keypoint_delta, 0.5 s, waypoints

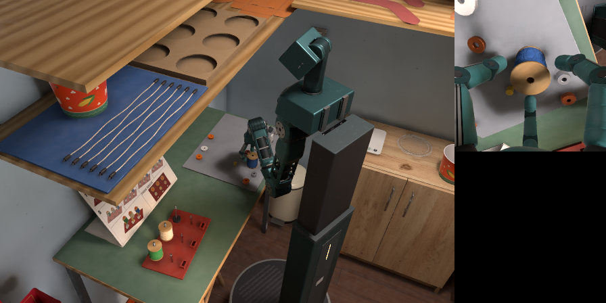R 131 1273 1416, 0 100 0, 1 0 -100, 71, tips 0 -43 153, 39 22 152, -38 22 153. Base. Camera 2223, 1 66 75, 100 -1 0

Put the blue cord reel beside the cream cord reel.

R500513500500501482500501518t500511500i493496500m508495500 B500500500
